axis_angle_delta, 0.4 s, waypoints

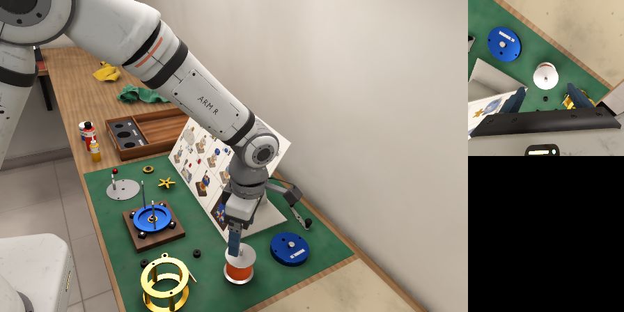R 529 90 936, 0 1 -100, -56 -83 0, 86. Base. Camera 365 -366 1450, 23 80 -55, 97 -23 7

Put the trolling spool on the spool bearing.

position: 0.3 -0.2 -6.1; rotation: -0.41 -0.91 -0.09 0.4
base: 0.0 0.0 0.0
